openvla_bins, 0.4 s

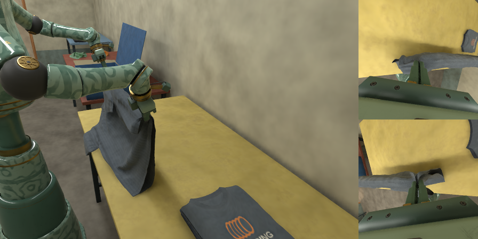R -123 -13 890, 0 57 82, 49 72 -49, 5. L -404 -266 1370, 37 92 16, 33 4 -94, 2. Base. Camera 726, 4 -89 -45

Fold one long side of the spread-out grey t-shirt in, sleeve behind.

147 142 146 124 133 122 15 148 142 147 136 126 126 0 128 128 128
